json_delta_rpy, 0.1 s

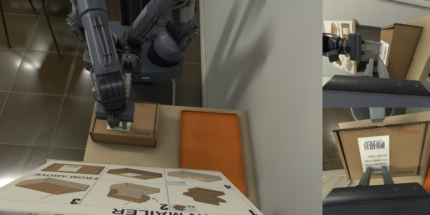R 515 -6 93, 1 0 -100, 3 100 0, 31. L 397 9 116, 99 -2 -14, -14 0 -99, 14. Base. Camera 896 111 890, -50 3 -87, -5 100 6

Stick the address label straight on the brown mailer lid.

{"right": {"position": {"x": -8.2, "y": 0.1, "z": 3.1}}, "left": {"position": {"x": -2.3, "y": 3.9, "z": 4.4}}}
